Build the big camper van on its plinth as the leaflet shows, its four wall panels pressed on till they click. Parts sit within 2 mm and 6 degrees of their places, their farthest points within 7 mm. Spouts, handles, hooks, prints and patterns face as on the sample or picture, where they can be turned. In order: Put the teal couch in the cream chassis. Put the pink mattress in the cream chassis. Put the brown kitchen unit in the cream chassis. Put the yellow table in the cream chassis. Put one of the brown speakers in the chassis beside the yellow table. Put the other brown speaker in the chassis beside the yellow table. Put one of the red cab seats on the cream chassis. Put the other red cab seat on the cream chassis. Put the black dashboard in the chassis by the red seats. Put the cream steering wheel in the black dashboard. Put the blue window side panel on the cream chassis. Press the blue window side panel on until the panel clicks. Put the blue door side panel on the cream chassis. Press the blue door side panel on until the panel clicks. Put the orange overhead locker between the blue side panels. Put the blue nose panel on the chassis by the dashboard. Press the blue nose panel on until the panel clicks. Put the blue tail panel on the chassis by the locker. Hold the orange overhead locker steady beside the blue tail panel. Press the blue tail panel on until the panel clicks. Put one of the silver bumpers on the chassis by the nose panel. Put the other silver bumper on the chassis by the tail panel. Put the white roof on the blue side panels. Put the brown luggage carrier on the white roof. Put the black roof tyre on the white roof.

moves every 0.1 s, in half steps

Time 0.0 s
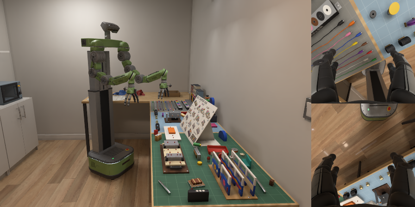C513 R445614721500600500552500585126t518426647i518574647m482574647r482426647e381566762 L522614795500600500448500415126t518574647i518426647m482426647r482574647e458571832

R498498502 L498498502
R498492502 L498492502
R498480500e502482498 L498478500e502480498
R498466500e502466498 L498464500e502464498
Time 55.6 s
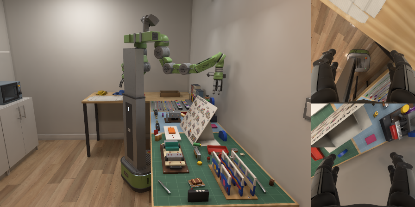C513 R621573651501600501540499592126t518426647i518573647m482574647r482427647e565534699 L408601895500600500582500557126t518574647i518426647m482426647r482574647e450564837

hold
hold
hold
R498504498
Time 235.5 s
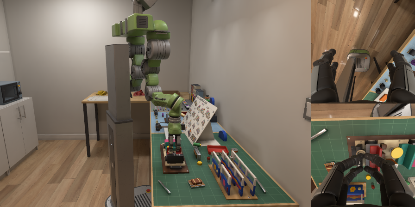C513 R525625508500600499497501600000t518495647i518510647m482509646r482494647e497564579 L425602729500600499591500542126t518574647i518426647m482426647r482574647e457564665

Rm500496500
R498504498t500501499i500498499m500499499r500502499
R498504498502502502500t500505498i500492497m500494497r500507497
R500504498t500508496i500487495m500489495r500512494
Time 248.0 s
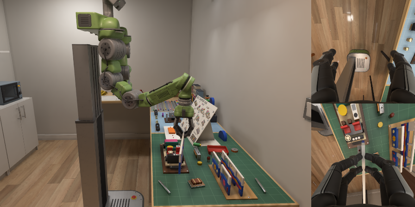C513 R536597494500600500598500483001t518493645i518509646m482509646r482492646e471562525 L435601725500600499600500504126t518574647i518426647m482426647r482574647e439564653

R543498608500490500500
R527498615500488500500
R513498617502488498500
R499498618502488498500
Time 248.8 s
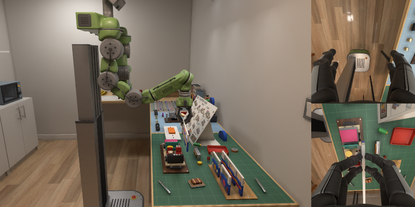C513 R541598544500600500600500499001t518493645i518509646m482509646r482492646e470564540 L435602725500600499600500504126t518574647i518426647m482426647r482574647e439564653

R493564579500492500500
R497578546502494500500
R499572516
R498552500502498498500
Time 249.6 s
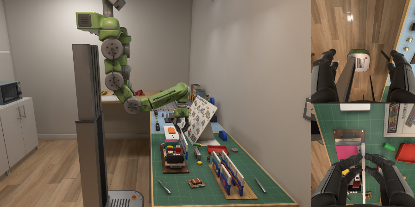C513 R540618556500600500600500504001t518493645i518509646m482509646r482492646e467574543 L435601725500600499600500504126t518574647i518426647m482426647r482574647e439564653

hold
hold
hold
hold
hold
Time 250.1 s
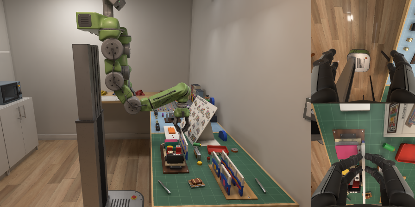C513 R540618556500600500600500504001t518493645i518509646m482509646r482492646e467574543 L435602725500600499600500504126t518574647i518426647m482426647r482574647e439564653

hold
R488504495
R482508493
R482510493500500498500m500454461
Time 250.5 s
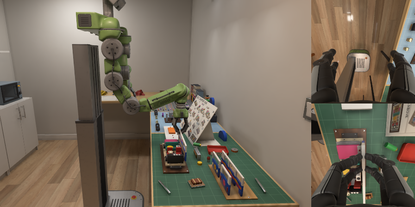C513 R538619555500600500600500504001t518493645i518509646m482509646r482492646e465575543 L435602725500600499600500504126t518574647i518426647m482426647r482574647e439564653

R488510495
R494510496
R498508498
R498508498
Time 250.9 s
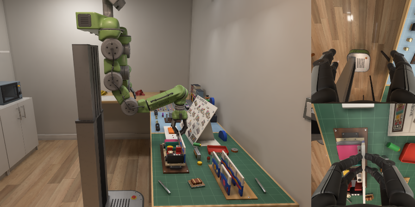C513 R537621555501600500600499504001t518493645i518509646m482509646r482492646e463576542 L435602725500600499600500504126t518574647i518426647m482426647r482574647e439564653

R498508498
hold
hold
R498504498t500525485i500462474m500462474r500537474
Rt500509496i500485494m500485494r500514494
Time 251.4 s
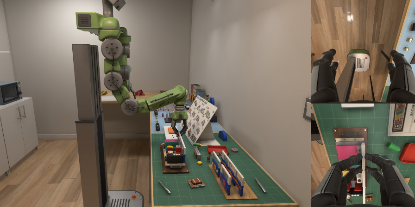C513 R537622555501600500600499504001t518492645i518510646m482510646r482492646e463576542 L435602725500600499600500504126t518574647i518426647m482426647r482574647e439564653

Rt500499500i500500501m500500501r500500501
Rt500499500i500501500m500501500r500499500
Rt500499499i500501499m500501499r500499499
Rt500499499i500502499m500502499r500499499
Rt500497500i500503500m500503500r500498500
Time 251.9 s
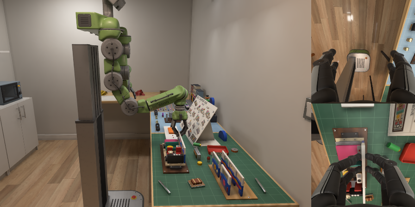C513 R537622555501600500600499504007t518489645i518513646m482512646r482489646e463576542 L435602725500600499600500504126t518574647i518426647m482426647r482574647e439564653

Rt500497500i500503500m500503500r500498500
Rt500498500m500501500r500498500
Rt500498501i500501500m500501500r500497500
R498496498r500497500
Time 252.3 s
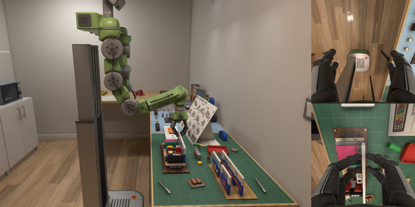C513 R537622555501600500600499504013t518486646i518515646m482514646r482487646e463576542 L435602725500600499600500504126t518574647i518426647m482426647r482574647e439564653

R498484498t500498501
R498472492
R500474460
R502484428
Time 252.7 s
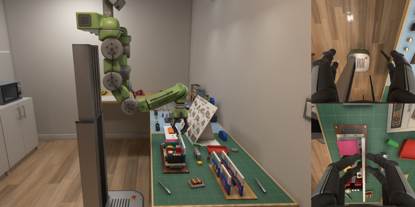C513 R538618550501600500600499504014t518485646i518515646m482515646r482485646e463575541 L435602725500600499600500504126t518574647i518426647m482426647r482574647e439564653

R501492418
R499498424
R501500446
R500500468
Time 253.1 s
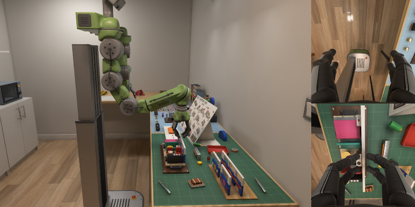C513 R538617536501600500600499504014t518485646i518515646m482515646r482485646e463575538 L435601725500600499600500504126t518574647i518426647m482426647r482574647e439564653

R499500486
hold
hold
hold
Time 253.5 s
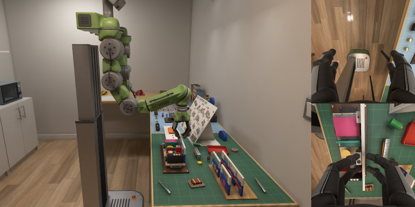C513 R538617535501600500600499504014t518485646i518515646m482515646r482485646e463575538 L435602725500600499600500504126t518574647i518426647m482426647r482574647e439564653

R498500498500498502500t500502500i500499500m500499500r500502500
R500502498t500505500i500496500m500496500r500504500
R500502498
R498504498t500505500i500496500m500496500r500504500
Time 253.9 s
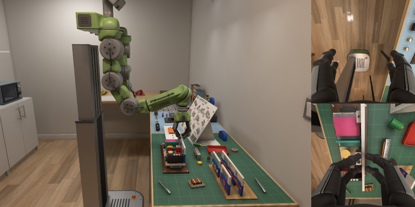C513 R538618535500600500600500505006t518490646i518512646m482511646r482488646e464574538 L435601725500600499600500504126t518574647i518426647m482426647r482574647e439564653

R498504498t500505500i500496500m500496500r500504500
R498504498t500505500i500496500m500496500r500504500
R498504500t500504500i500496500m500496500r500504500
R498504500i500496500m500496500r500504500
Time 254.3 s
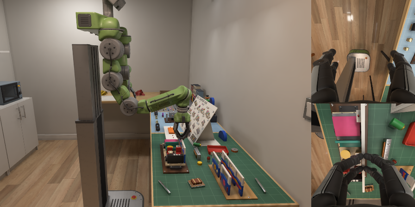C513 R538619535500600500600500505000t518494647i518508647m482507646r482492646e464575538 L435602725500600499600500504126t518574647i518426647m482426647r482574647e439564653

Ri500495500m500496500r500504500
Rt500514493i500481490m500481490r500519490
Rt500528482i500463474m500464474r500537474
Rt500536472i500453458m500454458r500547458
R496504498t500534473i500454459m500455459
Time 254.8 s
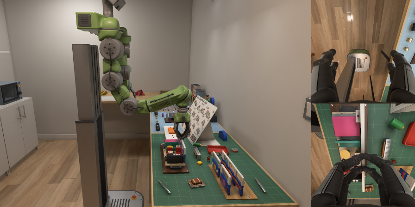C513 R538619535500600500600500504000t518497646i518506646m482505646r482494646e464575538 L435602725500600499600500504126t518574647i518426647m482426647r482574647e439564653

R496510498t500534474r500546459
R496516498
R496522498
R498530498
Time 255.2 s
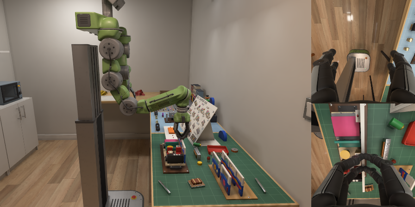C513 R538619535501600499600499504000t518497645i518506646m482506646r482494646e464575538 L434602725500600499600500504126t518574647i518426647m482426647r482574647e439564653

R498534498
R498536498
Ri500454460
hold
hold
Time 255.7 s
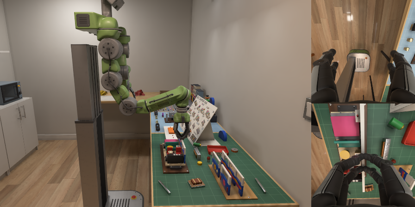C513 R538619535501600499600499504000t518497646i518506646m482505646r482494646e464575538 L434602725500600499600500504126t518574647i518426647m482426647r482574647e439564653

R498528498
R498520498
R498510498
R498502498
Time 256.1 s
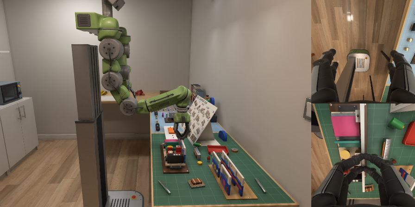C513 R538619535500600499600500504000t518497646i518506646m482505646r482494646e464575538 L434602725500600499600500504126t518574647i518426647m482426647r482574647e439564653

R498500498
R498498498
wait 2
Rt500530478i500458465m500458465r500543464
R498496498500500500500t500515490i500475483m500475483r500525483
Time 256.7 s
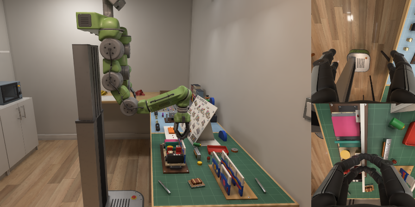C513 R538619535500600500600500504000t518497645i518506646m482506646r482494646e464575538 L435601725500600499600500504126t518574647i518426647m482426647r482574647e439564653

Rt500495499i500500497m500500497r500500497
Rt500487501i500510500m500510500r500490500
R498496498i500510502m500511501r500490501
Rm500509502
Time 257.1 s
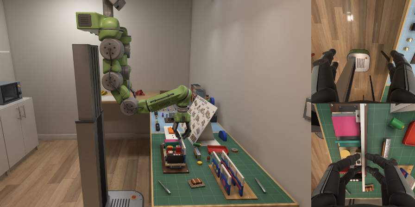C513 R538619535500600500600500504013t518485646i518514646m482514646r482486646e464575538 L435601725500600499600500504126t518574647i518426647m482426647r482574647e439564653

hold
Ri500501500
hold
R498502498
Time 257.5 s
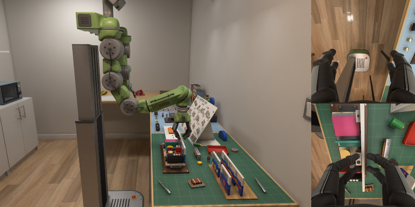C513 R538619535499600499600501504016t518484646i518516647m482516646r482484647e464575538 L435601725500600499600500504126t518574647i518426647m482426647r482574647e439564653

R498502498
hold
hold
R498486498
R498472498
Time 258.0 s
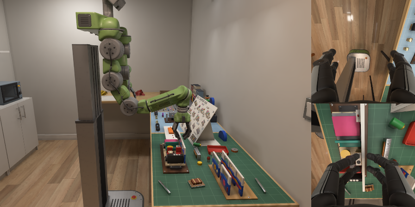C513 R538618535499600500600501504016t518484646i518516647m482516646r482484647e464575538 L435601725500600499600500504126t518574647i518426647m482426647r482574647e439564653

R498468500
R498474500
hold
R498496498
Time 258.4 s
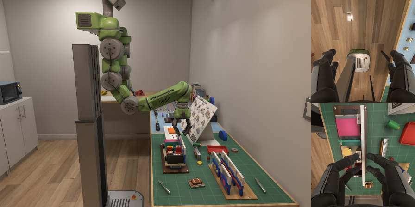C513 R538613535500600500600500504016t518484646i518516647m482516646r482484647e465573538 L435602725500600499600500504126t518574647i518426647m482426647r482574647e439564653

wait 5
R498498498
hold
hold
hold
R498492500t500498500i500502500m500502500r500498500
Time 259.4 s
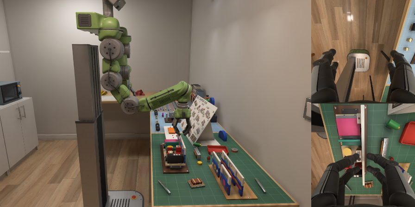C513 R538613535499600499600501504016t518484646i518516647m482516646r482484647e465573538 L435602725500600499600500504126t518574647i518426647m482426647r482574647e439564653

R498484500
hold
R498496498
hold
hold
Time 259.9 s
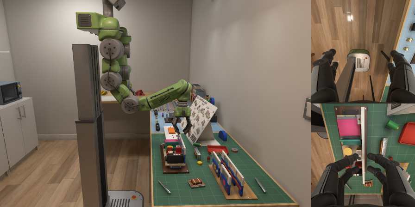C513 R538611535500600499600501504020t518482646i518518647m482518646r482482647e465572538 L435602725500600499600500504126t518574647i518426647m482426647r482574647e439564653

B501497500
B504488500
B508475501
B512463501
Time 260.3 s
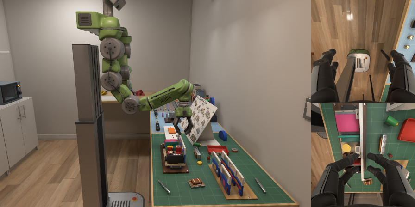C513 R540610530500600499600500505020t518482646i518518647m482518646r482482647e467572533 L436602720500600499600500504126t518574647i518426647m482426647r482574647e441564648

B516453501
B519445501
B520441501
B519442501
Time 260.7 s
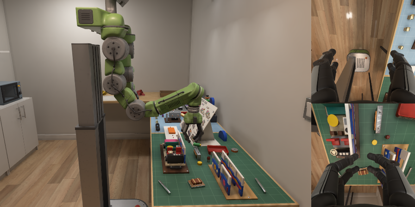C513 R550611504499600500600501505020t518482646i518518647m482518646r482482647e476572511 L446601694500600500600500504126t518574647i518426647m482426647r482574647e449564625

B518445501
B516452501
B513461501
B510471501
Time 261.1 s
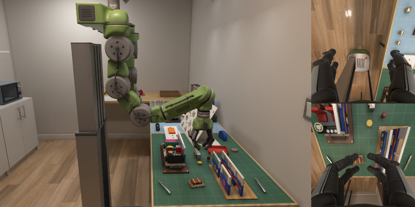C513 R557611485499600500600501505020t518482646i518518647m482518646r482482647e483572490 L452601674500600500600500505126t518574647i518426647m482426647r482574647e456564605

B506483500
hold
hold
hold
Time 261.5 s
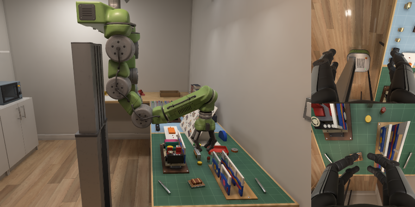C513 R558611483499600500600501505020t518482646i518518647m482518646r482482647e485572486 L453601673500600499600500505126t518574647i518426647m482426647r482574647e458564601

hold
hold
hold
hold
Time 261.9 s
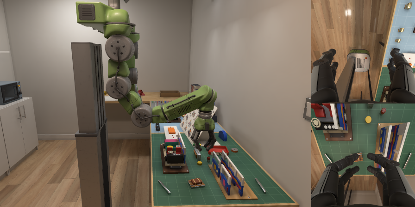C513 R558611483499600500600501505020t518482646i518518647m482518646r482482647e485572486 L453601673500600499600500505126t518574647i518426647m482426647r482574647e458564601

hold
hold
hold
R504498496500490500500
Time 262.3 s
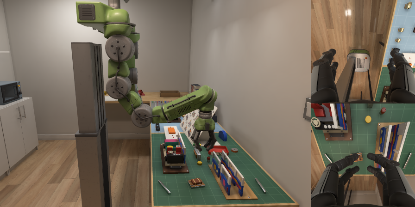C513 R558611483499600499600501506020t518482646i518518647m482518646r482482647e485572486 L453602673500600499600500505126t518574647i518426647m482426647r482574647e458564601

R511500487500476500500
R521502481500456500500
R529504476500440500500
R530504474500432500500
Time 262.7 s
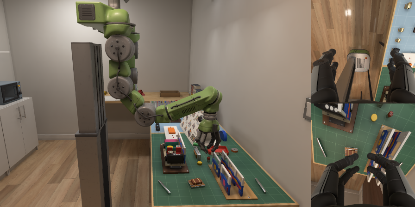C513 R563612479499600499591501541020t518482646i518518647m482518646r482482647e489571485 L453601673500600499600500505126t518574647i518426647m482426647r482574647e458564601

R527502476500430498500
R525500480500430498500
R523502481500430500500
R523502481500430500500
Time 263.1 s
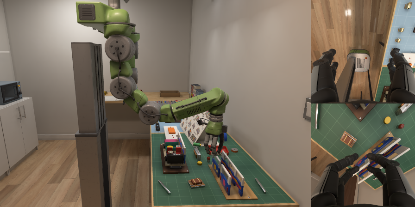C513 R569612475500600499559501581020t518482646i518518647m482518646r482482647e494568483 L453602673500600499600500505126t518574647i518426647m482426647r482574647e458564601

R523502481500430498500
R523500481500430498500
R521500481500430500500
R521500481500430500500
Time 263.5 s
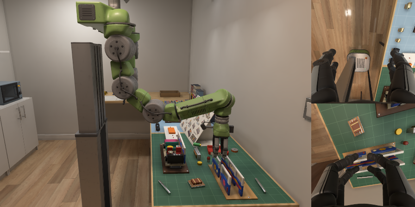C513 R574613471500600500510500599020t518482646i518518647m482518646r482482647e499565482 L453601673500600499600500505126t518574647i518426647m482426647r482574647e458564601

R521502483500430498500
R519502483500428498500
R519502483500430500500
R521502481500430500500
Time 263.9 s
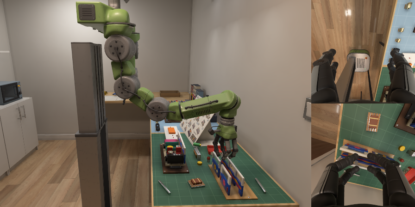C513 R579613468500600500459500591020t518482646i518518647m482518646r482482647e503563480 L453601673500600499600500505126t518574647i518426647m482426647r482574647e458564601

R523500481500430500500
R523500483500430500500
R523502481500430498500
R523502479500430498500
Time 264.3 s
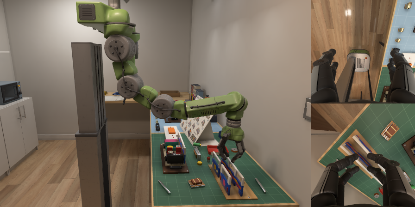C513 R585614464500600500418500558020t518482646i518518647m482518646r482482647e508559478 L453601673500600499600500505126t518574647i518426647m482426647r482574647e458564601

R525502478500430498500
R527504478500430500500
R529506476498432500500
R525510480500444498500
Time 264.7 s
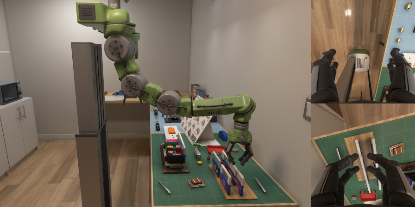C513 R591616459500600500401500511020t518482646i518518647m482518646r482482647e515554475 L453601673500600499600500505126t518574647i518426647m482426647r482574647e458564601

R519514485500458498500
R508514492500478498500
R502510496
R498506498500500500500
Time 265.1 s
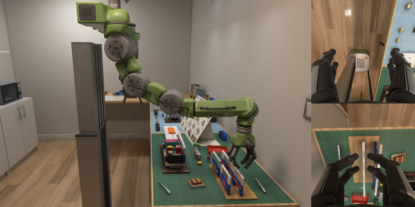C513 R593619457500600500400500497020t518482646i518518647m482518646r482482647e517553474 L453601673500600499600500505126t518574647i518426647m482426647r482574647e458564601

hold
R498500500
hold
hold
hold
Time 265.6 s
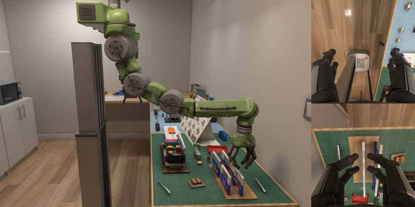C513 R593619457500600500400500497020t518482646i518518647m482518646r482482647e518553474 L453601673500600499600500505126t518574647i518426647m482426647r482574647e458564601

R496508500
R496520502
R496532502
R498536500
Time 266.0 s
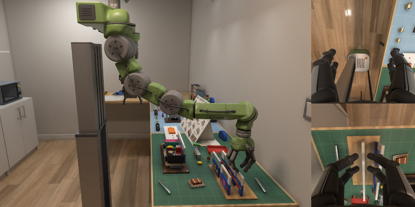C513 R593624458500600500400500497020t518482646i518518647m482518646r482482647e518553474 L453601673500600499600500505126t518574647i518426647m482426647r482574647e458564601

R498530500
R498518500
hold
hold
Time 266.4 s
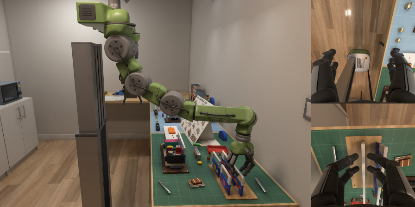C513 R593628458500600500400500497020t518482646i518518647m482518646r482482647e518554474 L453601673500600499600500505126t518574647i518426647m482426647r482574647e458564601

hold
hold
R498500500t500503500i500497500m500497500r500503500
R498500498t500505500i500495500m500495500r500505500
Rr500505500
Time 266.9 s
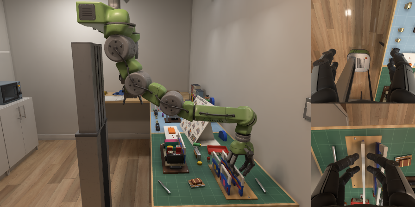C513 R593628458500600500400500497015t518485646i518516647m482516647r482484647e518554474 L453601673500600499600500505126t518574647i518426647m482426647r482574647e458564601

Rt500505500i500495500m500495500r500505500
Rt500505500i500495500m500495500r500505500
Rt500505500i500495500m500495500r500505500
Rt501500500i500498500m500495500r500505500
